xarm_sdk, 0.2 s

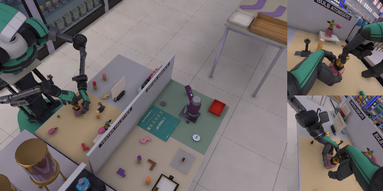R 574 -55 110, -1 -1 -100, 69 73 -1, 31, tips 15 13 125, 16 76 126, 6 44 74, -10 40 66, -21 39 60. L 609 -43 42, 0 -87 -50, -100 0 -1, 49, tips 15 -14 124, 25 -78 125, 7 -80 125, -10 -43 56, -22 -42 51. Base. Camera 1459 -640 1397, -32 54 -78, 84 54 3
right.set_servo_cartesian([574.4, -55.5, 110.0, -179.2, 0.2, 136.7])
right.set_gripper_position(276)
right.move_thumb(14.6, 13.4, 124.8)
right.move_index(15.9, 75.5, 125.6)
right.move_middle(6.5, 43.6, 73.7)
right.move_ring(-9.6, 40.2, 65.7)
right.move_little(-21.0, 39.5, 59.9)
left.set_servo_cartesian([608.8, -43.5, 42.4, -179.1, -60.1, -90.7])
left.set_gripper_position(437)
left.move_thumb(15.3, -14.4, 124.1)
left.move_index(25.0, -77.8, 125.3)
left.move_middle(6.7, -79.8, 124.7)
left.move_ring(-9.8, -43.0, 55.7)
left.move_little(-21.8, -41.6, 51.3)
base.move(0.0, 0.0, 0.0)

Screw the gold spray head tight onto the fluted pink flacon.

right.set_servo_cartesian([587.6, -52.8, 108.6, -179.2, 0.2, 136.7])
right.set_gripper_position(302)
right.move_thumb(14.6, 13.3, 124.8)
right.move_index(15.9, 81.6, 125.7)
right.move_ring(-9.6, 39.5, 65.7)
right.move_little(-20.9, 39.5, 60.0)
left.set_servo_cartesian([608.7, -43.6, 37.2, -179.8, -59.8, -90.1])
left.set_gripper_position(305)
left.move_thumb(17.0, -56.4, 111.1)
left.move_index(21.2, -55.4, 120.2)
left.move_middle(5.2, -57.4, 118.6)
left.move_ring(-9.9, -43.2, 55.3)
left.move_little(-21.3, -41.2, 51.7)
base.move(0.1, 0.0, 0.0)
